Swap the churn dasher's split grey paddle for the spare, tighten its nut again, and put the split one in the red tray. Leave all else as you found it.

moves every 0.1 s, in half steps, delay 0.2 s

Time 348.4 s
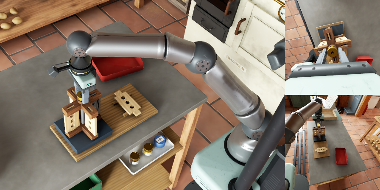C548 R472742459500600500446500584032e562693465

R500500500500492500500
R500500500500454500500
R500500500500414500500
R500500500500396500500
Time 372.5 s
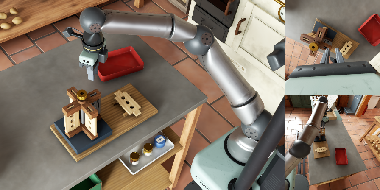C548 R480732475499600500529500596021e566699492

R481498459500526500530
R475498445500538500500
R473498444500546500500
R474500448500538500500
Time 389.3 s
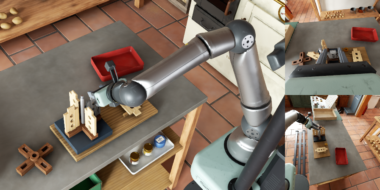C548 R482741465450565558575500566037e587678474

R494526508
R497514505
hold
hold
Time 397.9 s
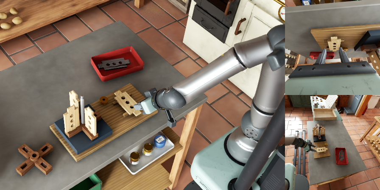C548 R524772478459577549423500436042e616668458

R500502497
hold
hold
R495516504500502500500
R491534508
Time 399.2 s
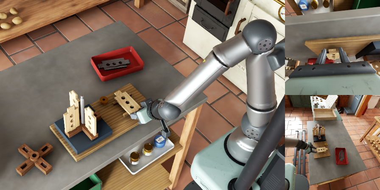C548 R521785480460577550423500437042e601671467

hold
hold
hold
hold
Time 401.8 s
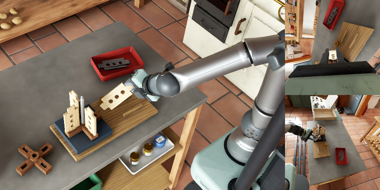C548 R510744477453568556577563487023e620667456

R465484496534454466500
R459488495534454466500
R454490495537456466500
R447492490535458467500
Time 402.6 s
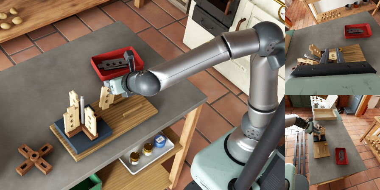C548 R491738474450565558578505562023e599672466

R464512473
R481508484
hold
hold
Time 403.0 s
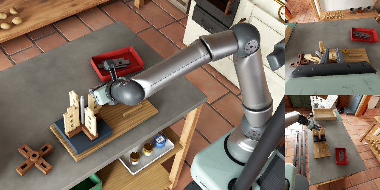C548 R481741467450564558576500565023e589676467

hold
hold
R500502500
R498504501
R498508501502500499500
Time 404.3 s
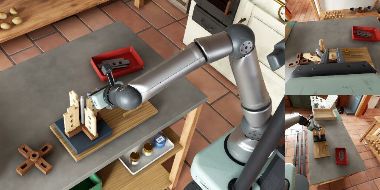C548 R481745467450564558576499565023e587677468

R500510500
R500512500
R500510500
R500510500
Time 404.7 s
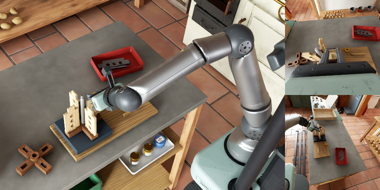C548 R481747467450564558576499565023e586677468

hold
hold
hold
R500500500500500500500
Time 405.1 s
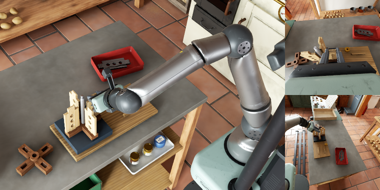C548 R481749467450564559576499565023e586677468

hold
hold
hold
R500500500500500500513
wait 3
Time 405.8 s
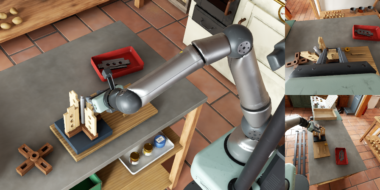C548 R481749467450564559576499565036e586677467

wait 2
R498478501499500498500
R498452501
R499432498
R494424492499498498500
R475436471499496498500
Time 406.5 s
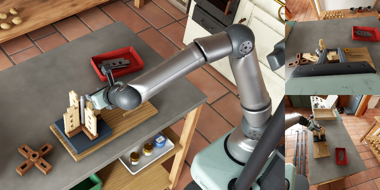C548 R480742467450564558576499565036e589676467

R455458447
R439482428499496498500
R434494422499494498500
R431500422499494498500
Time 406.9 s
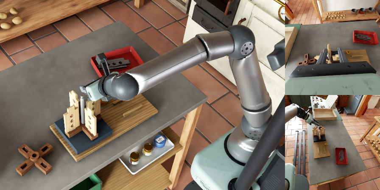C548 R473729459450565557574499567036e581680465

R430502420499494498506
R430502420499494498500
R431502419497494500500
R431504419497494500500
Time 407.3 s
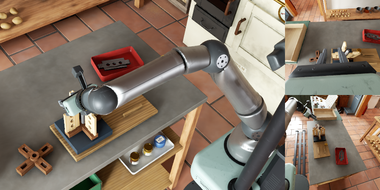C548 R460729443449567554572499570038e568689458

R434514422497492500500
R447544437498492501500
R462572459500494500506
R480590480500494500500e482524513
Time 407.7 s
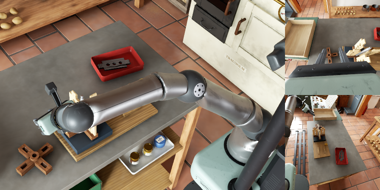C548 R445731425448569550568499573042e553706441

R495600494497494500500
R502600506497494500500
R504604502499494498500
R505602503497496500500
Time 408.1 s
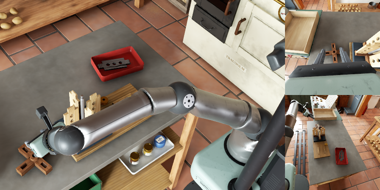C548 R440750420446570547565500576048e548713441

R504594505497496500500
R503574503
R501550502
R501524502
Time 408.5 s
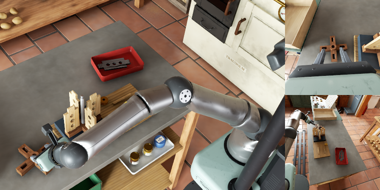C548 R441774421444571544562500578048e546715446

hold
hold
hold
hold
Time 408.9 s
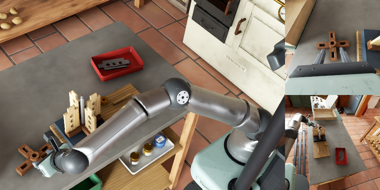C548 R441779421444571544562500578048e546716446

R498516501e494512505
R495532504
R491542508
R490538506
R490534506
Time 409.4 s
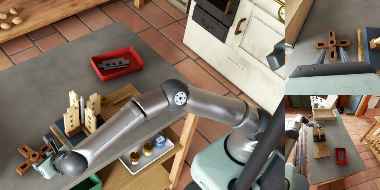C548 R440784422445571544562500578048e544719447

R492524506
R497512503
hold
R500500500
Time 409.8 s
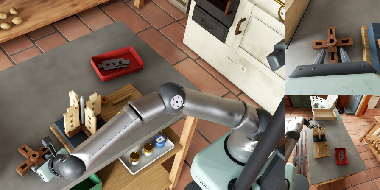C548 R439790423445571544562500578048e543722447

R500500500500500500464
hold
hold
hold
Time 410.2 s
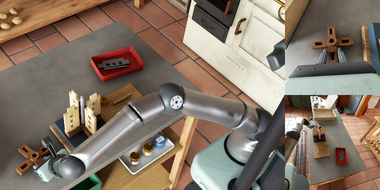C548 R439790423445571544562500578028e542722447

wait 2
R501476502
R503446503
R509420508500502500500
R516408513500504500500
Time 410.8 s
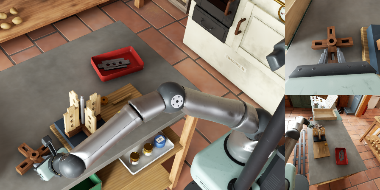C548 R439787423445571544562500578028e543721447

R520400517500506500500e523456515
R521398519502508499500
R522398520502508499500
R523398517500508500500
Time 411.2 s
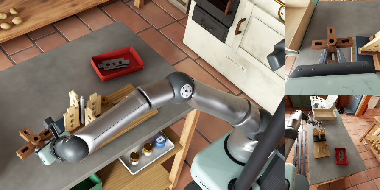C548 R443763427447571546565500576028e549710450

R525400521500510500500
R529406525500510500500
R544418536500508500500
R558436550500508500500e549442542
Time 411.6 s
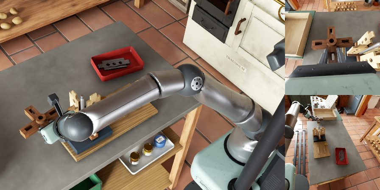C548 R449741432450571549570500571028e555702450

R572462560501508502500e564436553
R577486563500506500500
R577500563500506500500
R569508557
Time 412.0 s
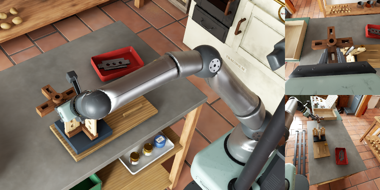C548 R462732442452571552574500568028e565691458

R551514541
R533516527
R516512513
hold
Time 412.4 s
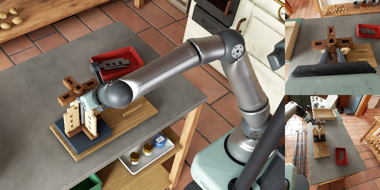C548 R476735454453571553575501566028e582679465

hold
hold
R500498500
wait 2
R500510500
R500522500
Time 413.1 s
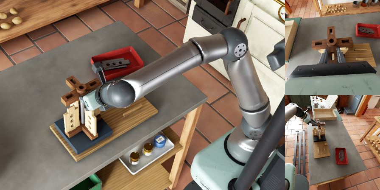C548 R476735454453571553575500566028e583679466

R500528500
R500530500
R500526500
R500522500
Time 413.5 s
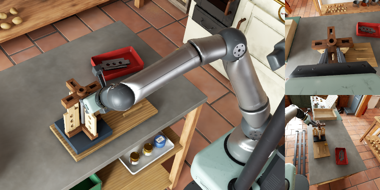C548 R476740454453571553575500566028e581680466

R500518500
R500516500
R500516500
R500516500
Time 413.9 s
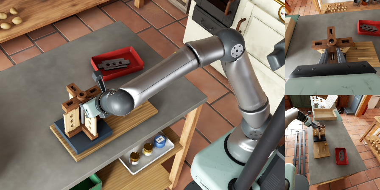C548 R476745454453571553575500566028e580680466

R500514500
R500512500
R500508500
hold
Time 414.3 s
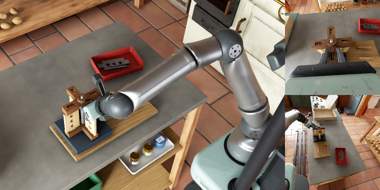C548 R476748454453571553575500566028e579681466

hold
R500502500500500500518
hold
hold
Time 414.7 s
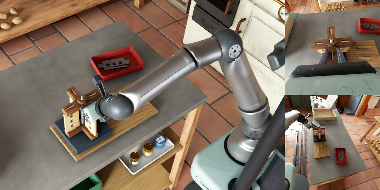C548 R476749454453571553575500566028e579681466

hold
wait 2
R500474500
R500446503499500498500
R503430513496500495500e518490509
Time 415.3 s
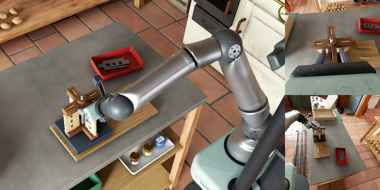C548 R476747454453571553575500566046e580681466

R508432528491500492500e521490519
R516456560485502489500
R521484587481502484500
R523502598478500480500
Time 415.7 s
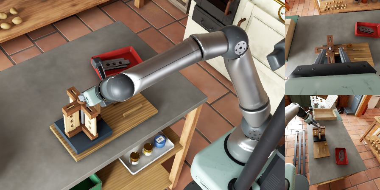C548 R478733461458577548575500566046e585678470

R525508597473500478500
R525520594472502476500
R524542587471502475500
R519568565471502475500
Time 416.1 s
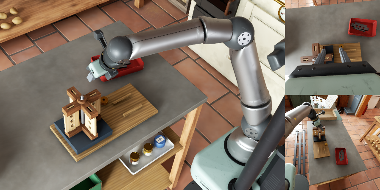C548 R484735483472590532576500565046e589679480

R516588544472502476500
R511602519475502477500
R508604506478502480500
R504606499481500484500
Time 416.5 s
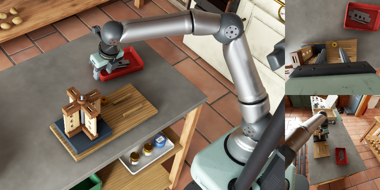C548 R487751493487598514577501564046e585684490

R506598500484502487500
R504576502491502492500e476536531
R501552502497500497500
R501524502
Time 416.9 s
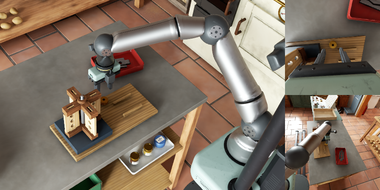C548 R488775494500600500578500563046e576696501

R500508500
hold
hold
hold
R500522500
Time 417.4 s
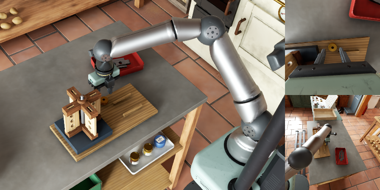C548 R488778494500600500577500563046e576697502

R500544500
R501546502499500498500
R500536500
R500522500
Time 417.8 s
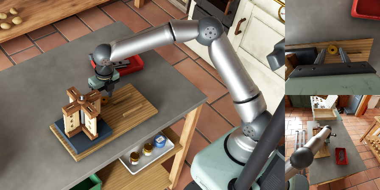C548 R489785494500600500577500563046e574699503

hold
hold
R500500500500500500474
R500500500
